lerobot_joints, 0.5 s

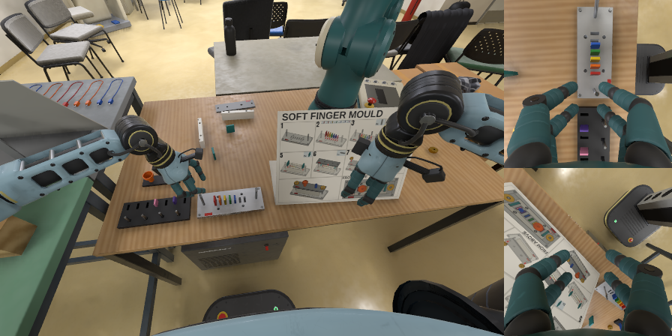R joints 77 85 -66 137 -83 98 97, 328 -284 210, 0 0 -100, -72 69 1, 48, tips 19 -32 131, 19 32 131, -19 32 131, -19 -32 131. L joints 74 50 -83 107 -90 71 -125, 452 111 108, 0 -34 -94, -100 0 0, 27, tips 19 22 131, 19 -22 131, -19 -21 131, -19 22 131. Torso joints 648. Base. Camera 127 -10 590, 60 -8 -79, -13 -99 0
{"right_j1.pos": 76.7, "right_j2.pos": 84.8, "right_j3.pos": -66.2, "right_j4.pos": 137.3, "right_j5.pos": -82.9, "right_j6.pos": 97.8, "right_j7.pos": 96.6, "right_grip.pos": 43, "right_thumb_x.pos": 18.6, "right_thumb_y.pos": -32.2, "right_thumb_z.pos": 131.3, "right_index_x.pos": 18.6, "right_index_y.pos": 31.8, "right_index_z.pos": 130.9, "right_middle_x.pos": -18.6, "right_middle_y.pos": 31.9, "right_middle_z.pos": 130.9, "right_ring_x.pos": -18.6, "right_ring_y.pos": -31.8, "right_ring_z.pos": 130.9, "left_j1.pos": 73.8, "left_j2.pos": 49.6, "left_j3.pos": -83.3, "left_j4.pos": 107.1, "left_j5.pos": -90.4, "left_j6.pos": 71.1, "left_j7.pos": -124.7, "left_grip.pos": 25, "left_thumb_x.pos": 18.6, "left_thumb_y.pos": 22.0, "left_thumb_z.pos": 130.9, "left_index_x.pos": 18.6, "left_index_y.pos": -21.6, "left_index_z.pos": 131.2, "left_middle_x.pos": -18.6, "left_middle_y.pos": -21.4, "left_middle_z.pos": 131.2, "left_ring_x.pos": -18.6, "left_ring_y.pos": 21.6, "left_ring_z.pos": 131.2, "t1.pos": 648.0, "forward.pos": 0.0, "left.pos": 0.0, "turn_left.pos": 0.0}

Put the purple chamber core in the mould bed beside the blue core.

{"right_j1.pos": 76.7, "right_j2.pos": 84.7, "right_j3.pos": -66.3, "right_j4.pos": 137.3, "right_j5.pos": -82.9, "right_j6.pos": 97.9, "right_j7.pos": 96.6, "right_grip.pos": 43, "right_thumb_x.pos": 18.6, "right_thumb_y.pos": -31.7, "right_thumb_z.pos": 130.8, "right_index_x.pos": 18.6, "right_index_y.pos": 32.2, "right_index_z.pos": 131.0, "right_middle_x.pos": -18.6, "right_middle_y.pos": 32.2, "right_middle_z.pos": 131.0, "right_ring_x.pos": -18.6, "right_ring_y.pos": -32.2, "right_ring_z.pos": 131.0, "left_j1.pos": 68.5, "left_j2.pos": 58.1, "left_j3.pos": -83.3, "left_j4.pos": 103.0, "left_j5.pos": -88.7, "left_j6.pos": 67.6, "left_j7.pos": -138.6, "left_grip.pos": 25, "left_thumb_x.pos": 18.6, "left_thumb_y.pos": 22.0, "left_thumb_z.pos": 130.8, "left_index_x.pos": 18.6, "left_index_y.pos": -21.1, "left_index_z.pos": 130.7, "left_middle_x.pos": -18.6, "left_middle_y.pos": -21.5, "left_middle_z.pos": 131.5, "left_ring_x.pos": -18.6, "left_ring_y.pos": 22.0, "left_ring_z.pos": 131.3, "t1.pos": 648.0, "forward.pos": -0.2, "left.pos": -0.1, "turn_left.pos": 0.0}
